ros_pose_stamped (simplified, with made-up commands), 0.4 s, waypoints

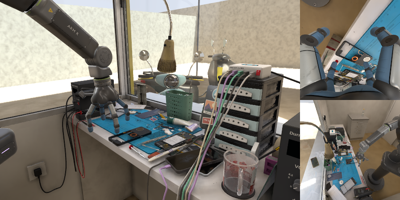R 424 293 69, 6 6 -100, 82 56 8, 131, tips 0 -73 147, 73 0 147, 0 74 147, -73 0 147. Camera 641 -450 361, -8 96 -26, 100 7 -3
pose: {position: {x: 0.4236, y: 0.2934, z: 0.0686}, orientation: {x: 0.465, y: 0.884, z: 0.040, w: 0.014}}
gripper: {position: 0.1307}
thumb: {thumb_x: 0.0000, thumb_y: -0.0730, thumb_z: 0.1469}
index: {index_x: 0.0732, index_y: 0.0000, index_z: 0.1467}
middle: {middle_x: -0.0001, middle_y: 0.0738, middle_z: 0.1468}
ring: {ring_x: -0.0729, ring_y: 0.0003, ring_z: 0.1471}

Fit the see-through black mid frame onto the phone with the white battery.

pose: {position: {x: 0.4706, y: 0.3502, z: 0.0780}, orientation: {x: 0.804, y: 0.589, z: 0.083, w: -0.012}}
index: {index_x: 0.0727, index_y: 0.0000, index_z: 0.1465}
middle: {middle_x: -0.0006, middle_y: 0.0733, middle_z: 0.1465}
ring: {ring_x: -0.0730, ring_y: 0.0002, ring_z: 0.1470}
